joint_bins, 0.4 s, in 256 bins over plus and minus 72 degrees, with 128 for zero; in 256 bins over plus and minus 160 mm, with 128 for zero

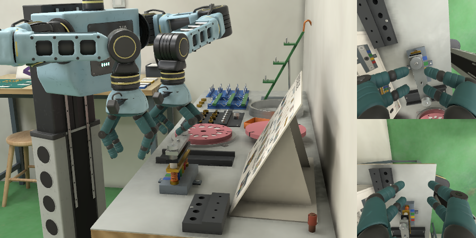R joints 108 75 -107 121 -86 88 25, 404 -300 991, 0 0 -100, -94 -35 0, 45, tips 19 -31 131, 19 30 131, -19 30 131, -19 -30 131. L joints 96 -2 -98 86 -83 82 -87, 388 -103 967, 0 0 -100, -99 -11 0, 24, tips 19 20 110, 19 -20 109, -19 -20 109, -19 20 109. Torso joints 712. Base. Camera 1009 -1029 1302, -53 81 -25, 84 54 -4

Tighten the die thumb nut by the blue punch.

128 128 128 128 128 128 128 102 128 128 128 128 128 128 128 128 128 128 128 128 127 128 126 130 127 126 156 54 128 128 127 128 128 128 128 128 128 128 128 128 128 128 128 128
